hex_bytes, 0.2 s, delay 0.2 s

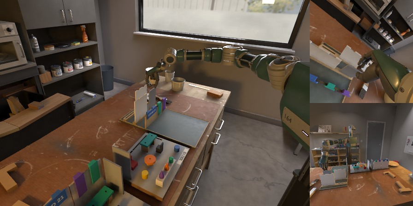R -3 469 1073, 1 100 0, -87 1 49, 21, tips 15 29 125, 24 65 125, 6 65 125, -10 40 66, -21 39 59. Base. Camera 656, 1 49 87, 100 -2 0

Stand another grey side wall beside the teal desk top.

8037F789B7EB80D801C85800800800800800800800800800800800800800800800800800800
